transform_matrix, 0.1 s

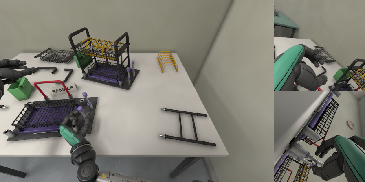R 432 224 87, 100 -7 1, 7 100 2, 25, tips 15 27 124, 23 67 125, 6 67 125, -10 40 66, -22 39 59. L 514 391 259, 89 -27 -37, -35 -92 -19, 28, tips 15 -23 124, 24 -66 125, 6 -67 125, -9 -39 63, -21 -38 58. Base. Head 0 34. Camera 167 0 487, 71 0 -71, 0 -100 0
right matrix: 0.011 0.073 0.997 0.432 0.019 0.997 -0.073 0.224 -1.000 0.019 0.010 0.087; gripper: 0.025; thumb: 0.015 0.027 0.124; index: 0.023 0.067 0.125; middle: 0.006 0.067 0.125; ring: -0.010 0.040 0.066; little: -0.022 0.039 0.059
left matrix: 0.291 -0.354 0.889 0.514 -0.298 -0.916 -0.267 0.391 0.909 -0.187 -0.372 0.259; gripper: 0.028; thumb: 0.015 -0.023 0.124; index: 0.024 -0.066 0.125; middle: 0.006 -0.067 0.125; ring: -0.009 -0.039 0.063; little: -0.021 -0.038 0.058
base: 0.000 0.000 0.000
head: 0.000 0.601

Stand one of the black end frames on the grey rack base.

right index: 0.023 0.066 0.125; little: -0.021 0.039 0.059
left gripper: 0.059; thumb: 0.015 -0.005 0.125; index: 0.024 -0.085 0.126; middle: 0.006 -0.083 0.126; ring: -0.010 -0.039 0.065
head: -0.001 0.601
